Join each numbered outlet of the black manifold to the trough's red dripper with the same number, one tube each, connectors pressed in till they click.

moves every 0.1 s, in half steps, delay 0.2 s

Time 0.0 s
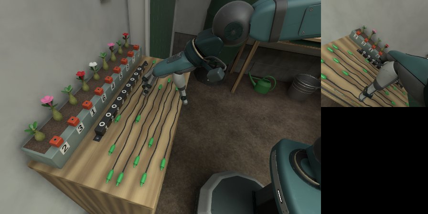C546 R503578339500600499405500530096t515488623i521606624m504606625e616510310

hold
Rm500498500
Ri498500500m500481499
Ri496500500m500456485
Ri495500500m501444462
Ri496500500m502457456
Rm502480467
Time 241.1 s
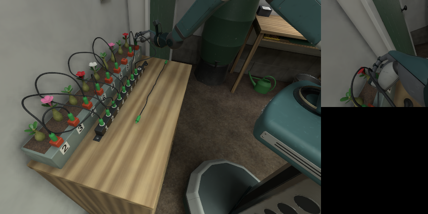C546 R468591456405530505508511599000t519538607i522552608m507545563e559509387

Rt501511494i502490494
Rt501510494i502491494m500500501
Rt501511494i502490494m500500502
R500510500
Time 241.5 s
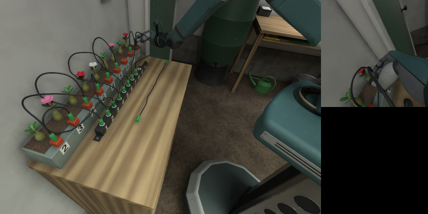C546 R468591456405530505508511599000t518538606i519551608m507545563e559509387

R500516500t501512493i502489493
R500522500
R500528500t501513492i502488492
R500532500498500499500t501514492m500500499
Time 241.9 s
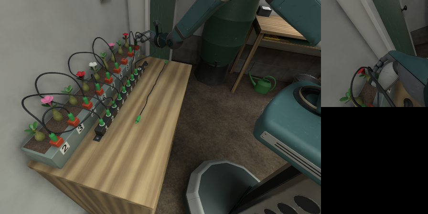C546 R468591456405530505508511599000t518538606i520551608m507545565e559509387

hold
hold
Rt501515492i502487492m500500499
hold
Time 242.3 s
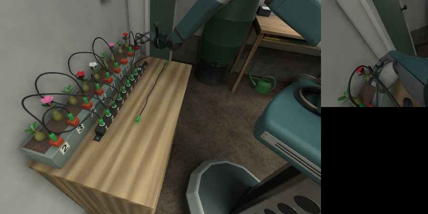C546 R468593457405530505509511599000t518538606i520551607m507545564e559510387

R502520500i502488492
R500510500500500500500t501509495i501494495m500499503
R498500500t500500499i500504499m500500506
R498498500t499494501i498510500m500498508
Ri498511501m500499508
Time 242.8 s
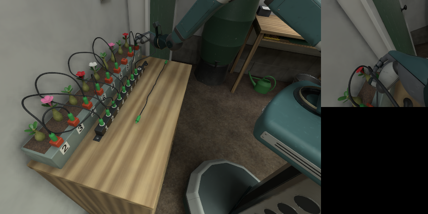C546 R468593457405530505508511599000t518538606i520552607m507544566e559510387

Rt499493501m499500506
R502496501t500497500i499503500m500500502
R518488500500502500500t500499500m500501501
R540478496502502500500t500501500i500499500
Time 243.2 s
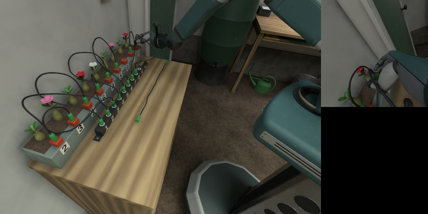C546 R468592457405530505509511599007t517531607i518563608m506543574e559510387

R566470490506502492500
R584470483510500483500
R597478474518498471500
R602490471523494459500
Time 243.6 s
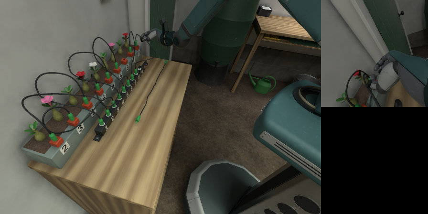C546 R480587455407535508511506599006t517532607i518562608m507544574e565500385

R596496472525488453500
R583498476526486448500
R552504487526480446500
R525508500526476446500
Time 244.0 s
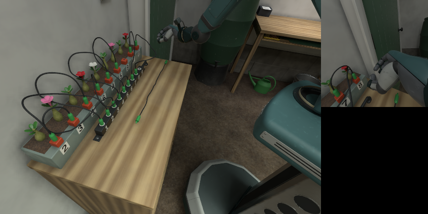C546 R501587450421561510503486599005t517532607i518562608m507544574e576488380

R508510506525472449500
R504512507525470449500
R504514507523468449500
R504518507523468449500
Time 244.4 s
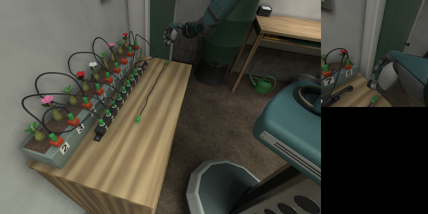C546 R505589450447584512476472593005t517532607i518562608m507544574e578485379

R504522507523466451500
R504526507521464452500
R503532505522462454500
R503534505522460454500
